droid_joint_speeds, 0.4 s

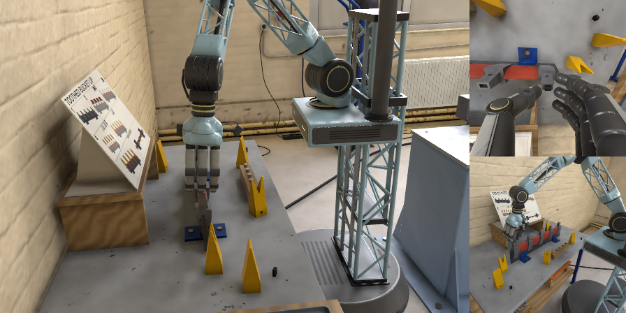R joints -16 38 45 104 -39 47 -15, 509 519 198, 9 8 -99, -9 99 8, 23, tips 0 -24 176, 30 21 178, 0 22 178, -30 21 178. Torso joints 470. Camera 425 1503 660, -1 -93 -37, -100 2 -4

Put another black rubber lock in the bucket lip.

[0.00, 0.00, 0.01, 0.00, 0.00, 0.00, 0.01, 0.86, 0.000, 0.000, 0.000, 0.000, 0.000, 0.000, 0.000, 0.000, 0.000, 0.000, 0.000, 0.000, 0.083]
